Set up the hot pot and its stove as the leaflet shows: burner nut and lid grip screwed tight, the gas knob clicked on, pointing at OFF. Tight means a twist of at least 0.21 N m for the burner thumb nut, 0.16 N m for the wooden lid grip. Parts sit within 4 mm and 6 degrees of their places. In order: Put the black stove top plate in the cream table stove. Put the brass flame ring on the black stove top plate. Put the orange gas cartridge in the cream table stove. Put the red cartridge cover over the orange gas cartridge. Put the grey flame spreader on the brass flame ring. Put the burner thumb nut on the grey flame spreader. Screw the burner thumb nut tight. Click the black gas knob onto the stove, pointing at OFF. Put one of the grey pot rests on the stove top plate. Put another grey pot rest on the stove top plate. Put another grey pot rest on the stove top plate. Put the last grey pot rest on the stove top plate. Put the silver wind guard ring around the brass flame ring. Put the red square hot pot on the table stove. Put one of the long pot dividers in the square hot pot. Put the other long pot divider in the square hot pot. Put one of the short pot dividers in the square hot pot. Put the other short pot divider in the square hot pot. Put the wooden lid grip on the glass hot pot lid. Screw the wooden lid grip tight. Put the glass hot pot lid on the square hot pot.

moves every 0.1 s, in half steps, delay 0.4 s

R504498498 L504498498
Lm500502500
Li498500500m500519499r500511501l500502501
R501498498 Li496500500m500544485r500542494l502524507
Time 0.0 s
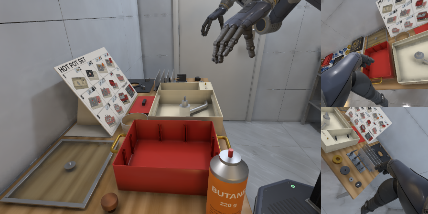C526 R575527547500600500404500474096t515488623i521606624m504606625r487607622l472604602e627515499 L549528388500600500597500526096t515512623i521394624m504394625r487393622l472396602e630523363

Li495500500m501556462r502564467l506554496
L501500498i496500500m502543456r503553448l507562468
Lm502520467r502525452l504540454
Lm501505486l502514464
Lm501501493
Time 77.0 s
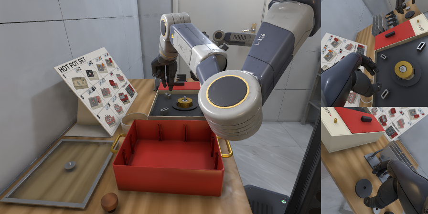C526 R553584518500600500405500467066t515506624i524587626m506587625r491540566l479539560e647541501 L501557411499600501532501405024t515473624i524434625m507434625r490460566l479461560e529535316

L476490399500480500500e562496461
L475490401498480499500e554494468
L475490401498478499500e550492473
L475490401498478499500
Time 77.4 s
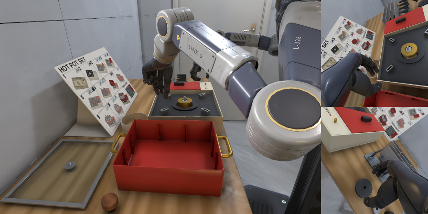C526 R553584518500600500405500468066t515506624i524587626m506587625r491540566l479539560e647541501 L495555389499600501547501412024t515473624i524434625m507434625r490460566l479461560e544535304

L475490401498480499500
L475490401499480502500
L477490408499480502500e531490486
R503500500 L481492423500482500500e521486486
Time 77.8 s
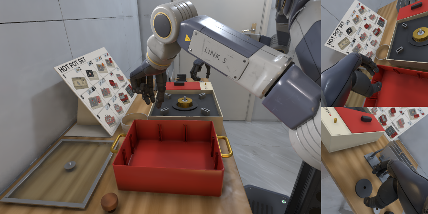C526 R553584518500600500405500468066t515506624i524587626m506587625r491540566l479539560e647541501 L489553366500600501561501421024t515473624i524434625m507434625r490460566l479461560e556534298

L486492442498488499500e510492493
L492496464498492499500e503504502
L496498482e501508506
hold
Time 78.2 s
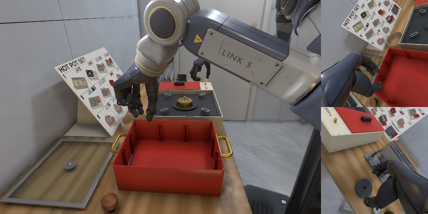C526 R553584518500600500405500468066t515506624i524587626m506587625r491540566l479539560e647541501 L483551345500600501573501431024t515473624i524434625m507434625r490460566l479461560e563533295

hold
L503498500
hold
hold
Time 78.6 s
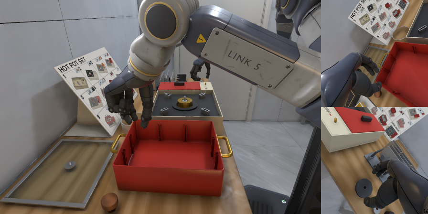C526 R553584518500600500405500468066t515506624i524587626m506587625r491540566l479539560e647541501 L482551341500600500574500433024t515473624i524434625m507434625r490460566l479461560e564533295

hold
L502500501
hold
L502500501
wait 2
R502514501
R502530501500500503500
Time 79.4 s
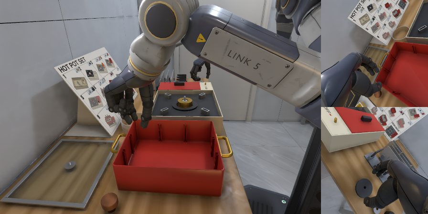C526 R553584518500600500405500468066t515506624i524587626m506587625r491540566l479539560e647541501 L482551342500600500574500433024t515473624i524434625m507434625r490460566l479461560e564533295

R501538498
R503540500
R503534500
R504524501
R515510504
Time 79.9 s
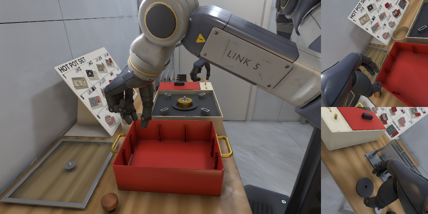C526 R553589518499600500405499468066t515506624i524587626m506587625r491540566l479539560e647543498 L482551342500600500574500433024t515473624i524434625m507434625r490460566l479461560e564533295

R525502506
R531498508
R533498510m500499500
R528500509
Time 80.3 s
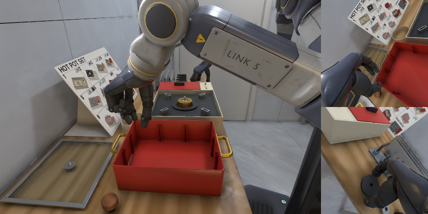C526 R554595518499600500405499468066t515506624i524587626m506587625r491540566l479539560e647545496 L482551342500600500574500433024t515473624i524434625m507434625r490460566l479461560e564533295

R520500507
R514504505497500508500
R509508502494500515500e510510480
R504508501496500512500
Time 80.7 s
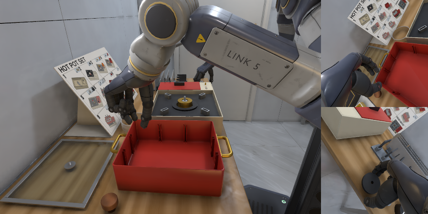C526 R560595521499600500405499468067t515506624i524588626m506588625r491540566l479539560e651546494 L482551342500600500574500433024t515473624i524434625m507434625r490460566l479461560e564533295

hold
hold
Rt500504500i500496500m500496500
Ri500499500m500498500l500500499
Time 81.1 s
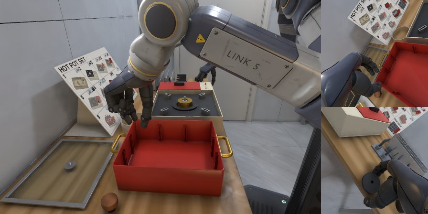C526 R562596521491600497406491468067t515506624i524588626m506588625r491540566l479539560e653547490 L482551341500600500574500433024t515473624i524434625m507434625r490460566l479461560e564533295

Rt500510500i500496500m500496500r500500498l500500498
Rt500515499i499494500m500493499r500500497l501500497
Rt501519498i499490500m500489499
R503502500i499489499m500489499r500500497l501501497
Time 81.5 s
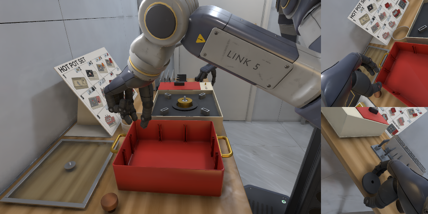C526 R562596521491600497406490468063t515509624i524586625m506587625r491540566l479539560e653547490 L482551341500600500574500433024t515473624i524434625m507434625r490460566l479461560e563533295

Rt500511499i500492500m500495500r500500497
Rt499509499i500493500m500495500l500500498
Rt500516497i500491499m500492499r499500497l500500498
Rt500517497l500500498
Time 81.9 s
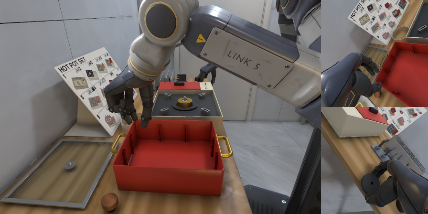C526 R562596521491600497406490468051t516516624i523582625m506582625r491540563l479540556e653547490 L482551342500600500574500433024t515473624i524434625m507434625r490460566l479461560e564533295

Rt500519497i500489499m500491499r500500497l500501498
Rr500501497l500501498
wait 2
R501480498r500501499l500501499
R501454498
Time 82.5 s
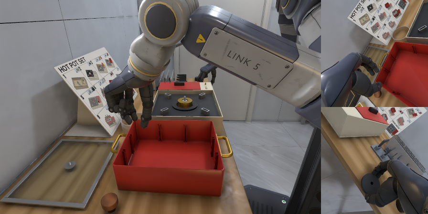C526 R562596521491600497406490468051t516515624i524581625m507581625r490540559l479540553e653547490 L482551341500600500574500433024t515473624i524434625m507434625r490460566l479461560e564533295

R498426496500498500500 L503498500
R495408484m499491498r499502499e508472529
R482418457500494500500e505476526
R470438430500488500500e493488520
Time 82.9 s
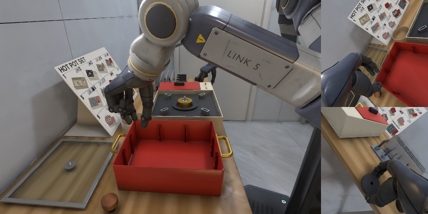C526 R562592521491600498406491468051t515515624i524581625m507581625r490541557l478541551e653546491 L482551342500600500574500433024t515473624i524434625m507434625r490460566l479461560e564533295

R463460412500486500500e482498514
R458476406500486500500e476504512
R456482402499484502500e468506513
R459482402499484502500e461504516
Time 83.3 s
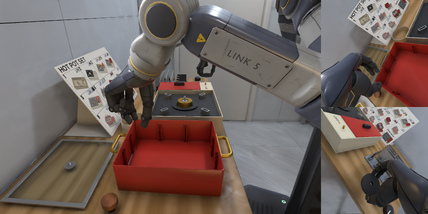C526 R558575512491600497408491463051t515515624i524581625m506581625r490543556l478542551e654542496 L482551342500600500574500433024t515473624i524434625m507434625r490460566l479461560e564534295

R459482404500486500500e453502520
R458482403500486500500e443502522
R458480403499484502500e436502522
R458480403499484502500e427500520
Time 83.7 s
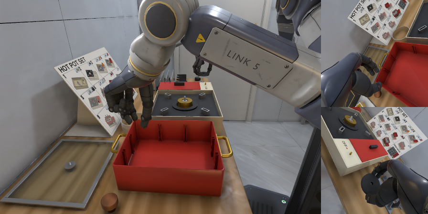C526 R548570491492600496413491452051t515515624i524581625m506581625r490543556l478542551e647543500 L482551342500600500574500433024t515473624i524434625m507434625r490460566l479461560e563533295

R458482403500486500500e418496519
R459482404499486502500e413494512
R459480404499484502500e410492507
R459480404499484502500e402488501
